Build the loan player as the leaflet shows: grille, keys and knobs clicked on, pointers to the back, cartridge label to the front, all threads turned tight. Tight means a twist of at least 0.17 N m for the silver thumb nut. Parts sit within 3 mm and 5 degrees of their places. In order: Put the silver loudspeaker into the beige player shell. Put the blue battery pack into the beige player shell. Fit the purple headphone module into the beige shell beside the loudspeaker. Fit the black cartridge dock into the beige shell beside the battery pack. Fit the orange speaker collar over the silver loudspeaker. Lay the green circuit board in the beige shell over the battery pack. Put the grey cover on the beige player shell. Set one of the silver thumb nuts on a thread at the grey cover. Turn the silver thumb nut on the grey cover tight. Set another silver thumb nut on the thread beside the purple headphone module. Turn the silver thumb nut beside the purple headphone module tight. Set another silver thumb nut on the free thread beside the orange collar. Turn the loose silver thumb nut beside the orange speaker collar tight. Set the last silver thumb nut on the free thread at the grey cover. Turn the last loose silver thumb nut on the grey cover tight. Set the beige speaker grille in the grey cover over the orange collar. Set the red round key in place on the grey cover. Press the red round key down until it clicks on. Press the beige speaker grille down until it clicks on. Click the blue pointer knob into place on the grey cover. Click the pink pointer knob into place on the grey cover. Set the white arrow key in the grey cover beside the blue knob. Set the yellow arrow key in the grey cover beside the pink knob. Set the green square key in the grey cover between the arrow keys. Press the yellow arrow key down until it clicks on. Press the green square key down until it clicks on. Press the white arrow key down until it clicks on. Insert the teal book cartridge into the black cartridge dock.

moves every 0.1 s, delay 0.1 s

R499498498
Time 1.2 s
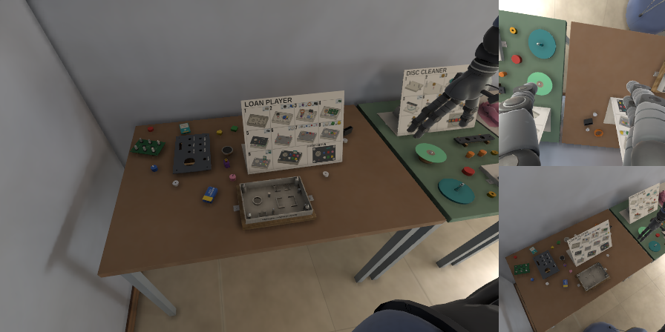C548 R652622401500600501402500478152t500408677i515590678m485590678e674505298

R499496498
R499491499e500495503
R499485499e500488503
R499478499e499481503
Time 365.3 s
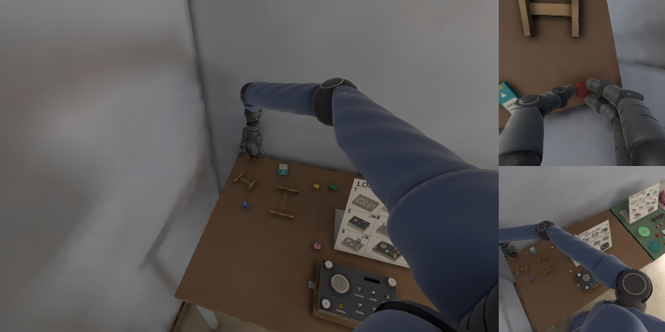C548 R501719467499600501421499562016t500478676i515517678m485516677e555587381

hold
hold
R499498498
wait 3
R500492496500499500500e496496501
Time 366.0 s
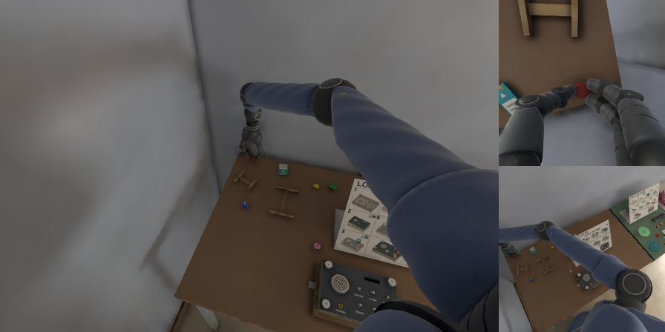C548 R501719467499600501421499562016t500478676i515517678m485516677e555587381

R503486493500498500500
R509479483500497500500
R518477470500496500500
R525477459500494500500
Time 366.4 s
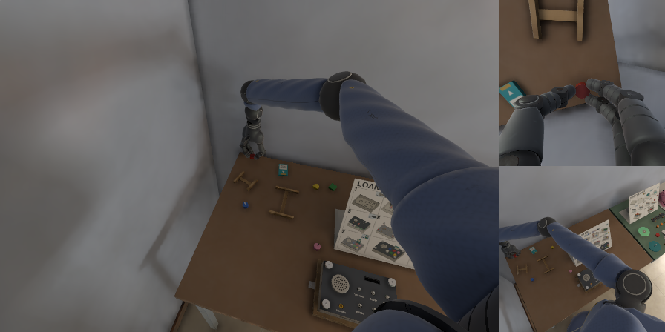C548 R503715463500600501420499560016t500478676i515517678m485516677e563582381

R529481451499493500500e559483494
R532485446498493500500e560485489
R533487442498493500500e559488486
R534490441498492500500e557492483
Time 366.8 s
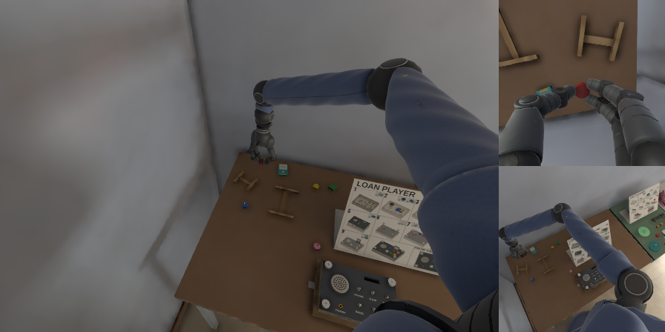C548 R514707445500600502415499552016t500478676i515517678m485516677e590573379

R535491441499492500500e553492482
R535494441499492500500e553494478
R535494440498492500500e551495476
R535495440498492500500e548495475
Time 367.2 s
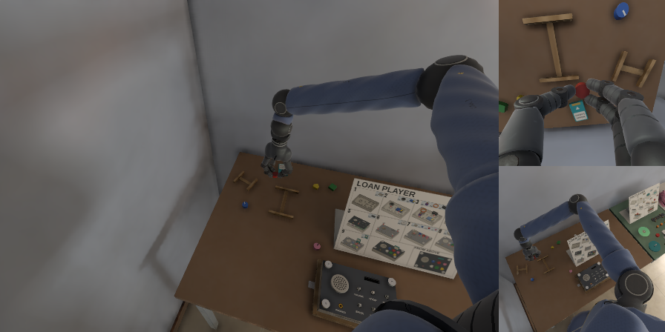C548 R529703421499600503409498542016t500478676i515517678m485516677e615569370

R535496440498492500500e545496474
R535496441499492499500e544497472
R535497441499492499500e543498470
R535498440499492500500e543498467
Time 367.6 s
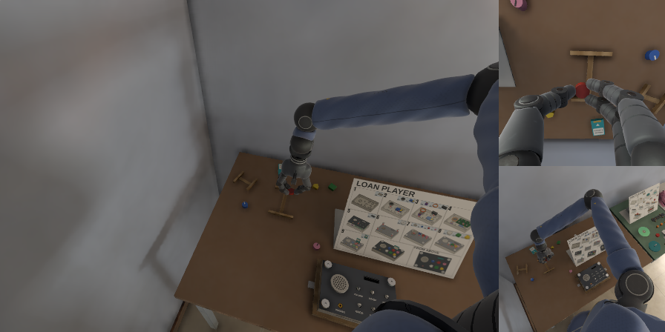C548 R543702397499600502405499531016t500478676i515517678m485516677e634566359

R535498441499492500500e542498465
R535498441499492500500e541500462
R534498441499492500500e540499460
R534499441499493500500e539500457
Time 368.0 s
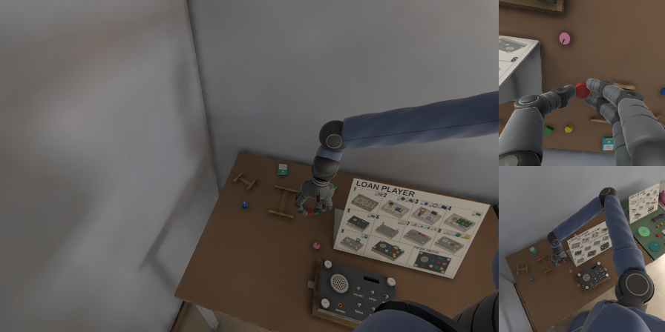C548 R558701373499600502402499519016t500478676i515517678m485516677e652565344

R534500441499493500500e538500454
R534500441499492500500e537499451
R534500441499492500500e536497448
R535501441499492500500e536496443
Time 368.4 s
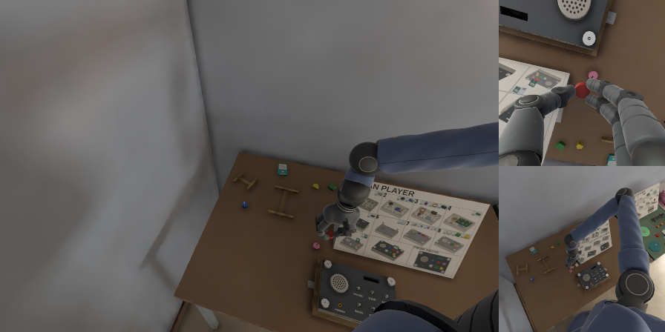C548 R573701349499600502400499508016t500478676i515517678m485516677e668565326

R535502441500492500500
R534503442500492500500
R532504443500493500500
R528505452500494500500
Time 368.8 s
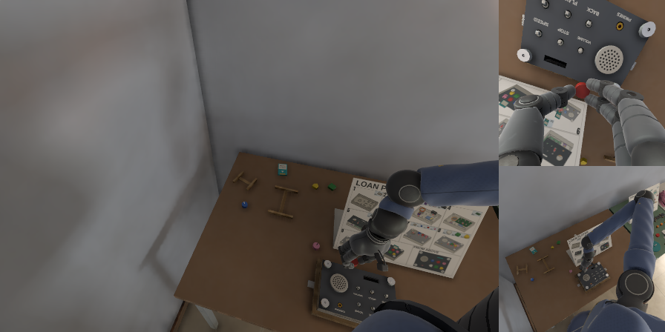C548 R588703325499600502400499497016t500478676i515517678m485516677e682563301

R522506462500495500500
R514506474499496500500t500513496i500489496
R508506485
R504504493500499500500
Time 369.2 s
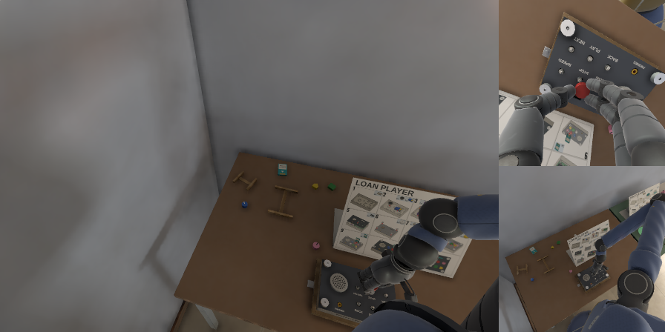C547 R598705309499600502401499489016t500478676i515517678m485516677e688560283

hold
hold
hold
hold
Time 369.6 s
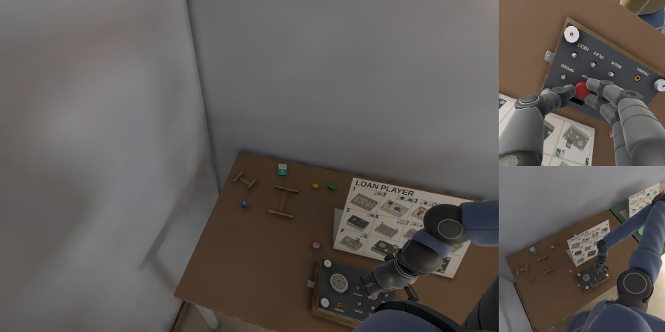C548 R599707307499600501401499488016t500477676i515517678m485516677e689560281

hold
R498499500
R498499501
hold
hold
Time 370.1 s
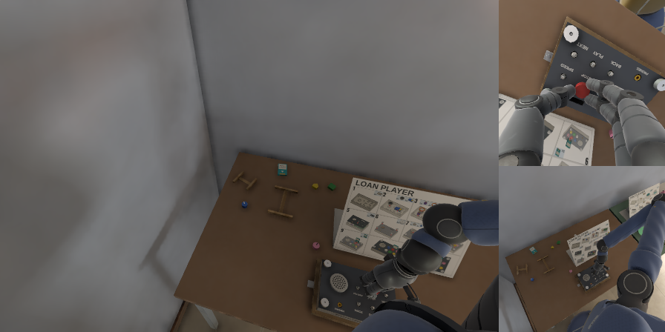C547 R599707307499600501401499488016t500477676i515517678m485516677e689560281

hold
R499502498
R499505498
R499506499
R499505499
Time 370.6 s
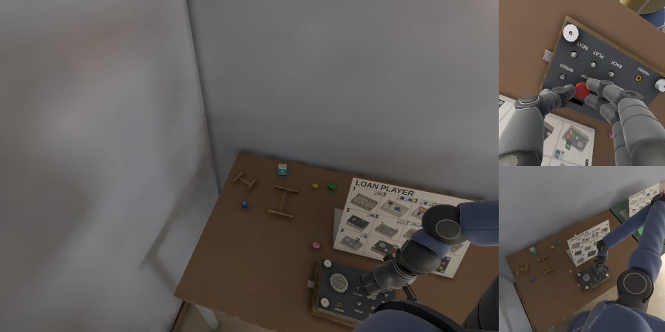C547 R599708307499600501401499488016t500477676i515517678m485516677e689560282

R500504499501500499500
R500503499
R500503499
R499503499
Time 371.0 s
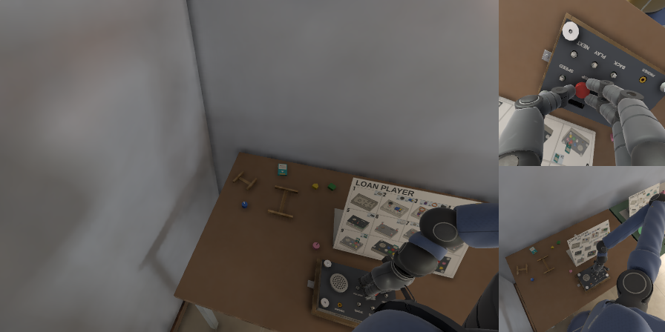C548 R599711307500600502401500488016t500478676i515517678m485516677e688561284

hold
hold
R500502499500506500500
R500502499500513500500
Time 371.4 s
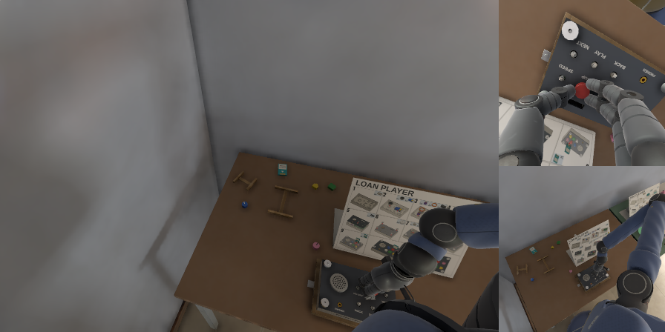C547 R599711307500600502401500488016t500477676i515516677m485516677e688562285

R499502498500516500500
R499502498500517500500
R500502499500517500500
R500502499500516500500
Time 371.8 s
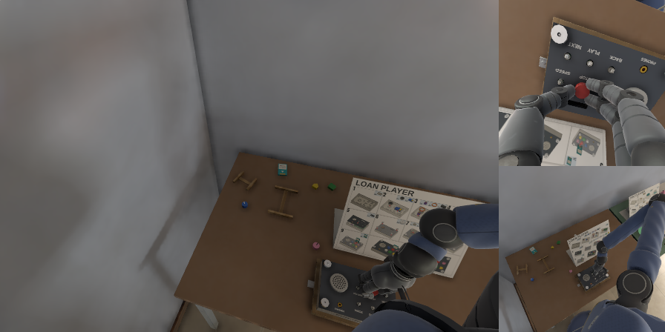C547 R599711307500600502400500509016t500477676i515516677m485516677e688561284

R499502499500516500500
R499502498500515500500
R499502498500510500500
hold
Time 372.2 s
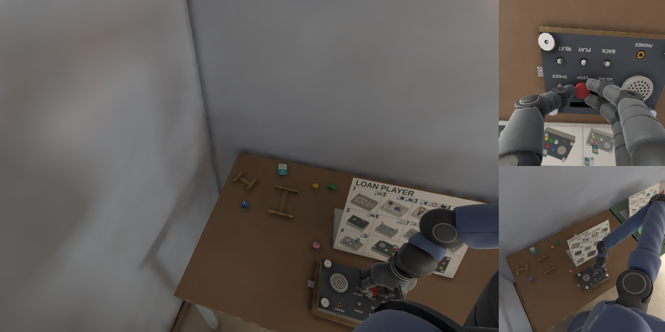C547 R599711307500600502404499528016t500477676i515516677m485516677e688562284

R500501499
hold
hold
R498499498500506500500
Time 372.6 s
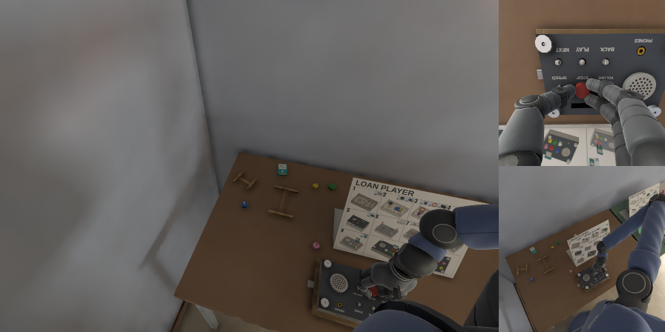C548 R599712307500600502406499534016t500477676i515516677m485516677e688562284

R498499499500511500500
R499499499500513500500
R499498499500513500500
R499498499500514500500
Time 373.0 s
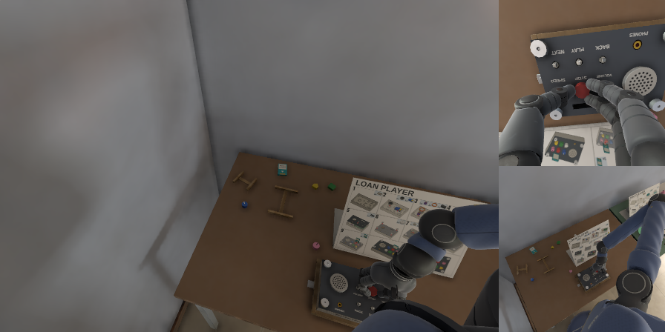C548 R599712307500600502411499546016t500477676i515516677m485516677e688562285

R499499499500513500500
R499499499500508500500
R499499499500502500500
R499499499500496500500
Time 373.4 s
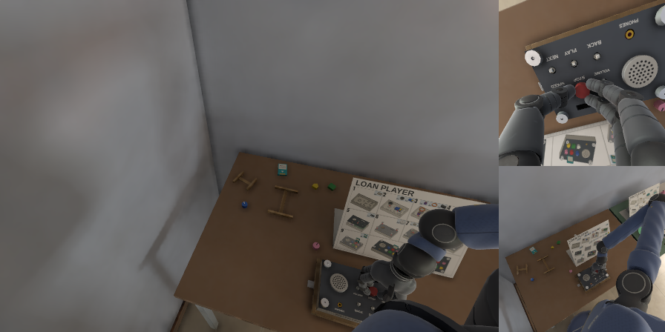C548 R599712307500600502420499560016t500477676i515516677m485516677e688562285

R499499499500491500500
R499499499500488500500
R499499499500489500500
R499499499500493500500
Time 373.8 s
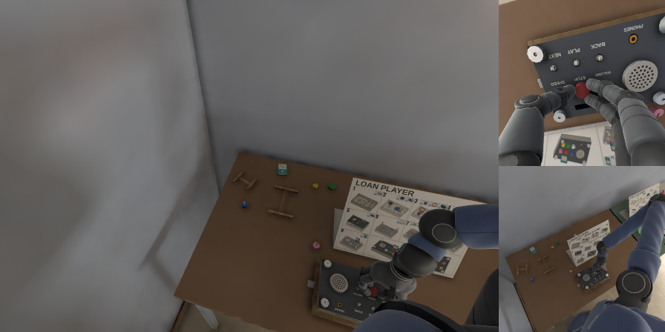C548 R599712307500600502414499551016t500477676i515516677m485516677e688562285

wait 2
Rt500510496i500493497m500493497
Rt500504499i500497499m500498499
Rt500499500i500501500m500501500
Rt500498500i500502500m500502500
R499497499t500497500i500503500m500503500
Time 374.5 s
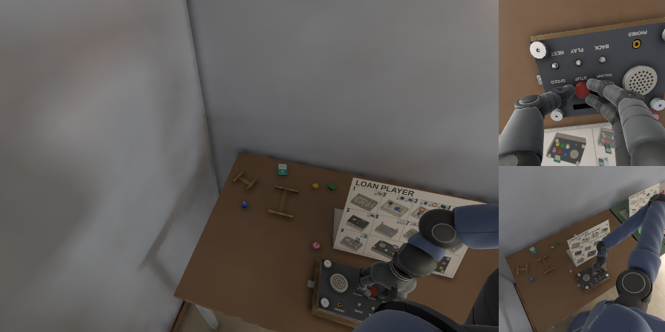C548 R599712307499600502411499545018t500477676i515518678m485518678e688562285

R499496499t500497500
R499494499i500502500m500502500
R499492499t500501500i500504500m500504500
R499490499t500501500
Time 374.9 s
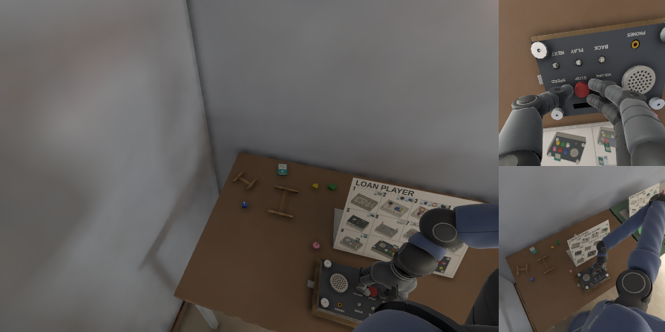C548 R599711307499600502411499545025t500473677i515520678m485520678e688561284

R499487499
R499482499m500502500
R499478499i500501500
R499484498
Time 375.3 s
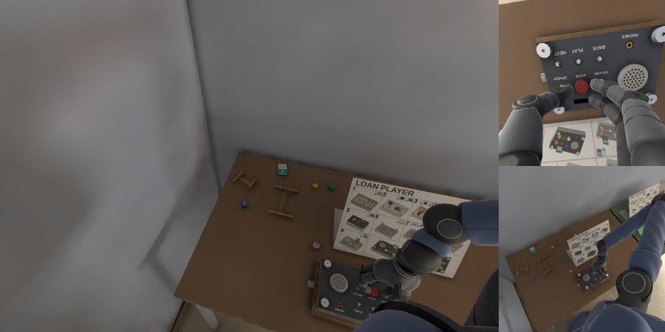C548 R599705307499600502411499545027t500474676i515524678m485524678e689560281

hold
hold
hold
R500500499t500504500i500496500m500497500
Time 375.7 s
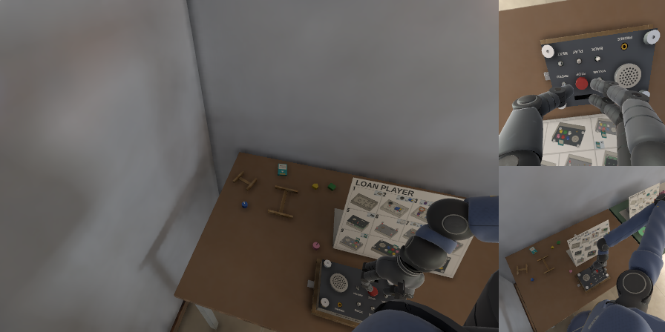C547 R599702307499600502411499545028t500474677i515524678m485524678e690558279

R500500499t500505500m500496500
R500501499t500505500i500496500
R500503498t500505500i500496500m500496500
R500505498t500505500i500496500m500496500
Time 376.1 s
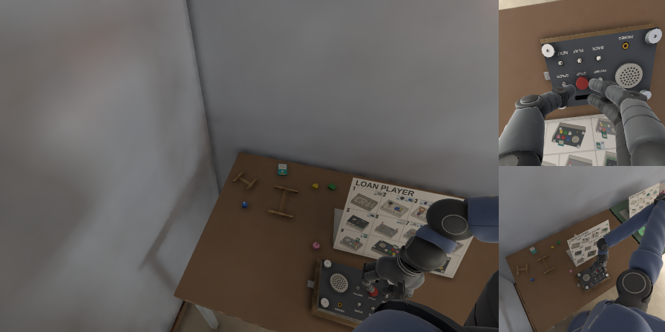C547 R599702307500600502411499545020t500478676i515521678m485521678e690558279

R499505499t500505500i500496500m500496500
R499504499t500505500i500496500m500496500
R499503499t500505500i500496500m500496500
R500502499t500505500i500496500m500496500
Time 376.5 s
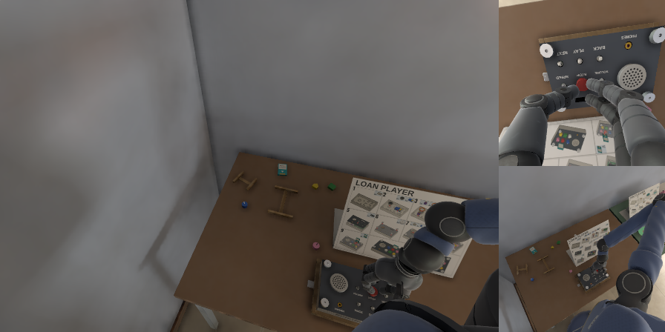C548 R599705307500600502411499545009t500485676i515516678m485517678e689559280

R499501499t500505500i500496500m500496500
R499504499t500504500i500495500m500496500
R499507499t500503500i500495500m500496500
R500509499i500495500m500496500
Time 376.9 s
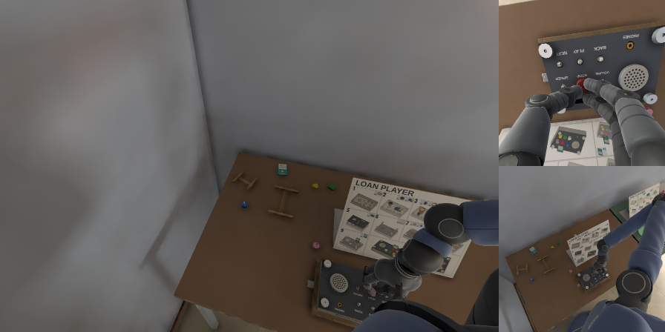C547 R599707307500600502411499545000t500490677i515512678m485512678e689560281

R500508499m500496500
R499506499t500503498i500498499m500498499
R499507499t500513494i500491496m500492496
R499508499t500523488i500484492m500485492
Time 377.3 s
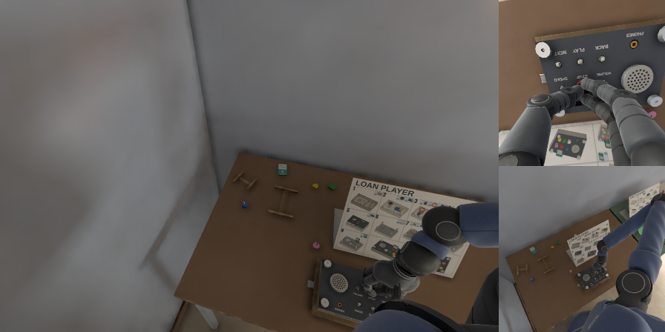C547 R599709307500600502411499545000t500492676i515507678m485509678e689561282

R499506499t500525486i500482491m500483491
R498500500m500484492
R498495500
R498490499t500521488
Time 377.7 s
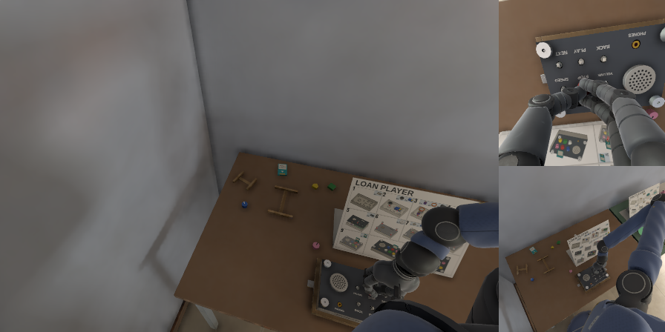C547 R600709307500600502411499545000t500497674i515505676m485505675e688561283

R497487499
R494490499
R489496501
R480500504
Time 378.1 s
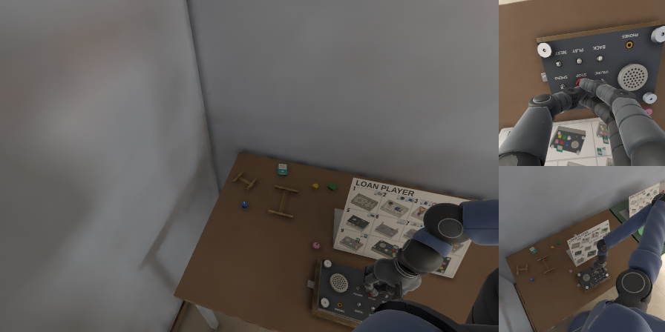C547 R599706307499600502411499545000t500497674i515505676m485505675e689560281

R471501507
R463501509e480517548
R458501510t500516491i500487494m500488495
R461500510t500510494i500492496m500493497
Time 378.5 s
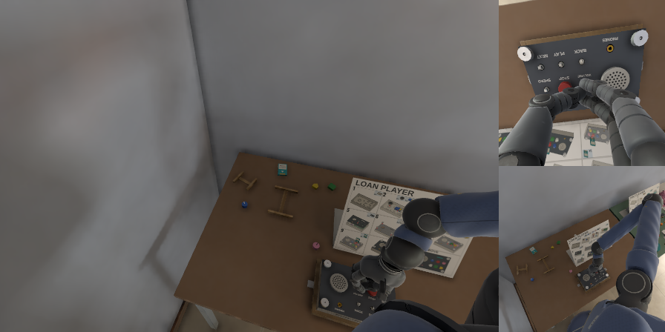C547 R590706309499600502411498545000t500497674i515505676m485505675e683566297

R469500506t500505497i500496498m500498499
R479499503t500499500i500501501m500502501
R488500501t500497501i500503501m500504501
R494503500m500503501
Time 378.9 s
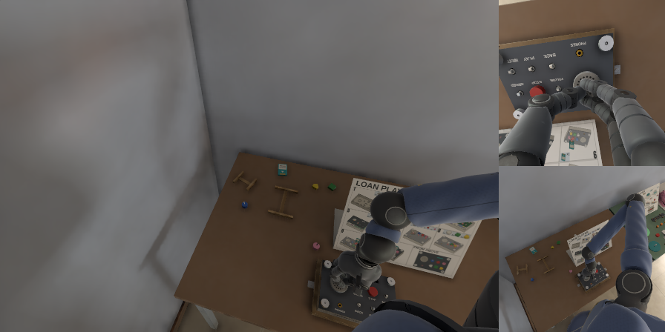C548 R575707313499600502411498545000t500496674i515506676m485506676e675573314

R498507500
R499510500
R499511499t500504498i500497499m500497499
R499510499t500514493i500489495m500489495
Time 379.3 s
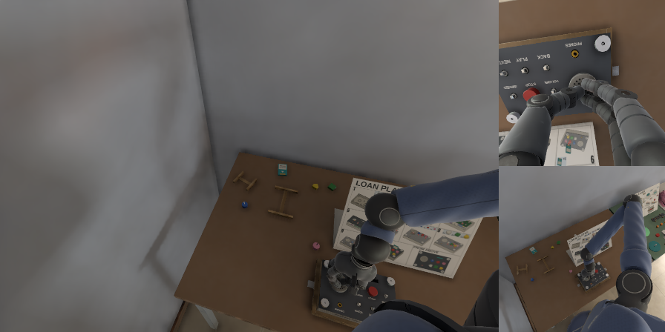C548 R573710313499600502411498545000t500494675i515508677m485509677e673575316

R500511499t500522487i500482492m500482492
R501511498t500522488i500482492
R501509498t500520489
R502502498
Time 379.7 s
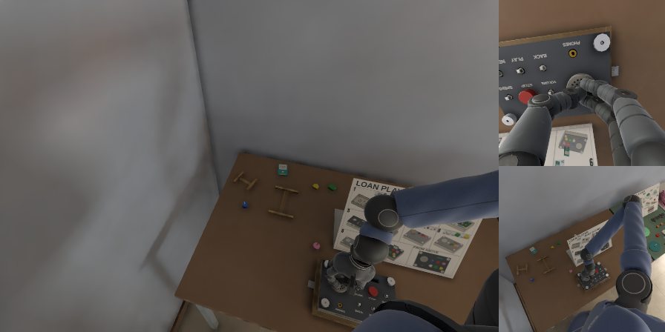C547 R573711314499600502411498545000t500498673i515506675m485506675e673575317

R501494498t500520489m500484493
R501489498
R499486498i500482492
R498487498
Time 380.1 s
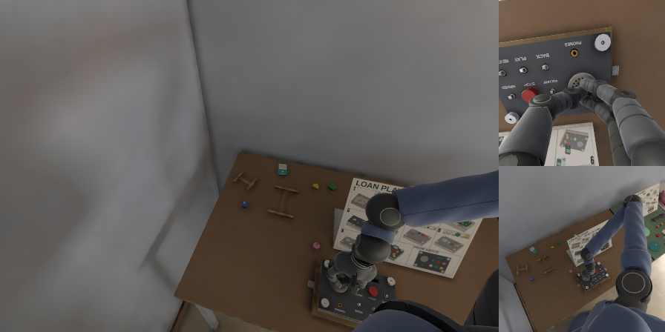C548 R573709314499600502411498545000t500498673i515506676m485506676e673574315

R498489498
R499490498
R499490499
R499486500t500517490i500485493m500486494
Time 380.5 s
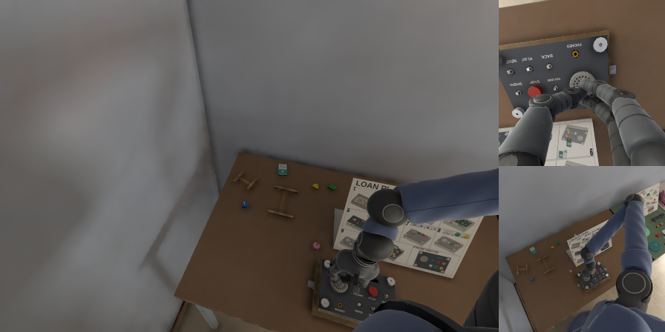C548 R573705313499600502411498545000t500498673i515505676m485506676e674573315

R499484499t500512493i500489495m500490496e503490496
R498488499t500506496i500494497m500495498
Rt500501499i500499499m500499500
Rt500496501i500503501m500504501
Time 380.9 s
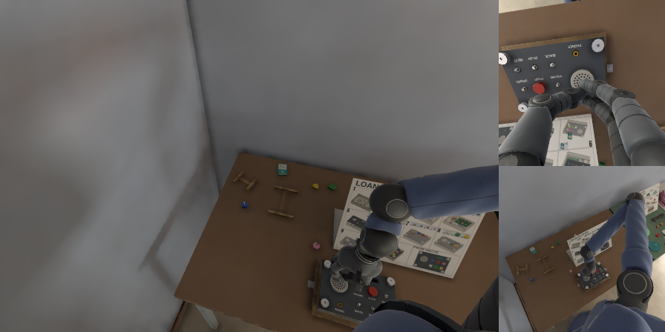C548 R573700314499600502411498545000t500497674i515505676m485506676e674570314

Ri500503501m500504501
R499498499t500497501
R497495501t500492501i500507501m500506501
R493491505500501499500t500483502i500515502m500513502
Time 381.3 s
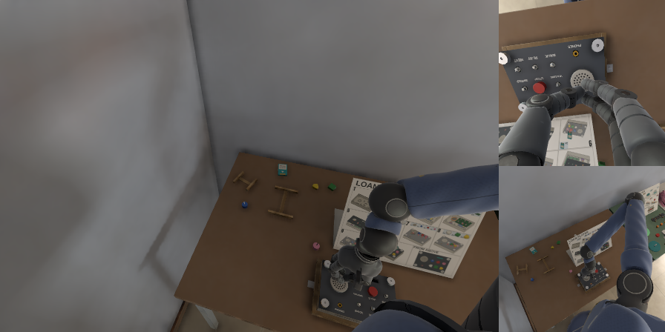C548 R573700314499600502411498545000t500493675i515508677m485510677e674570315

R483489515500502499500t500478501i500520501m500518501
R474489525500503500500t500483501
R465491535500503500500
R459493541500504499500t500497500i500503500e463501549
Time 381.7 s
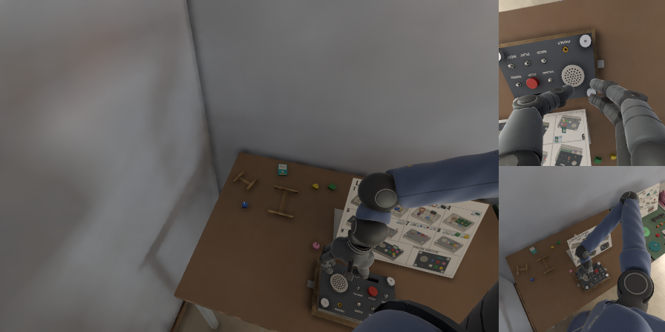C548 R567696320499600502412498548031t500472676i515526679m485526678e669571324

R456494543500504499500m500501500e460500549
R456495544500504500500e460499542
R457497543500504500500t500501500i500499499e462499537
R457498543501504500500e462500534
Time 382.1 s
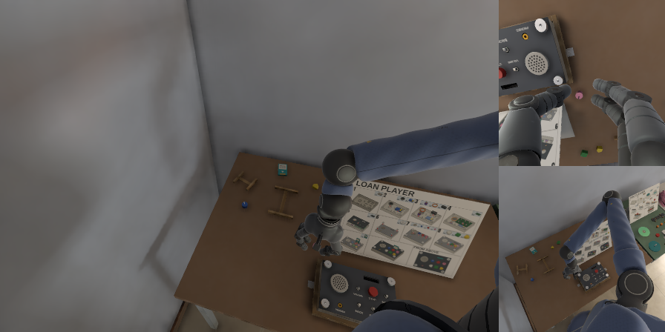C548 R550694337499600501415499553037t500470676i515529679m485529678e652571344

R457500543501504500500m500499500e462501531
R457501543501504500500e461501529
R457501543501504500500
R457503543500504500500
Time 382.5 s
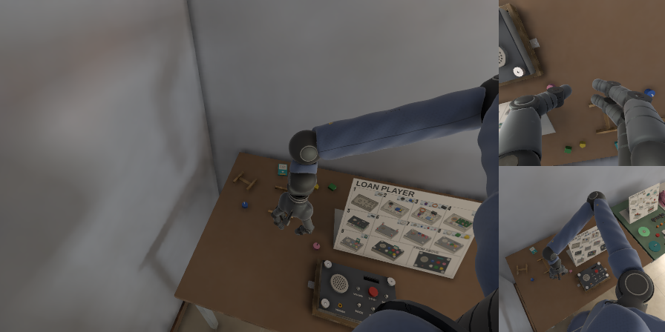C548 R534694354499600501418499557035t500470676i515528678m485528678e633571359

R457504543501504501500
R457506543501504501500e461504520
R458508542501504500500e459506519
R458511542501504500500e458509517
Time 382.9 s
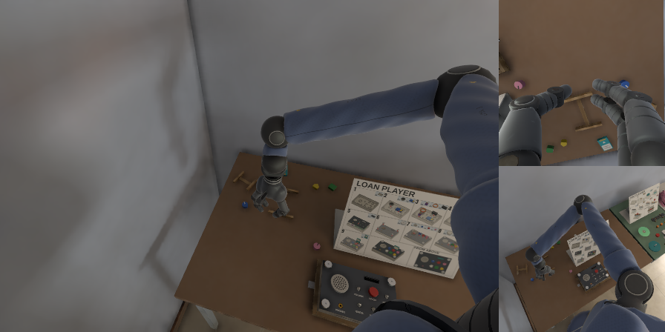C548 R514696375499600501422499562035t500471676i515528678m485528678e616573369

R460517540501504501500e459512514
R464522537502504501500
R473525527502503500500
R482525517501503500500
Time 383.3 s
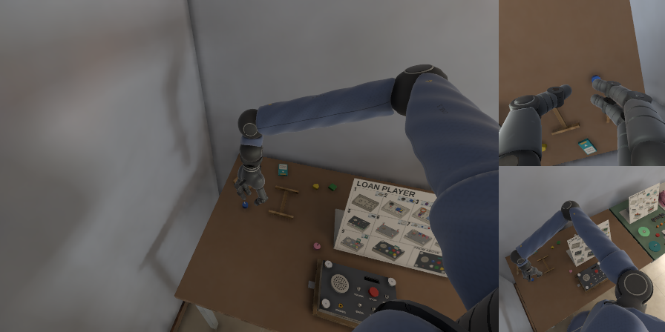C548 R500702390500600500425500566035t500471676i515528678m485528678e598577376

R492520508
R498513502
R500506499
hold
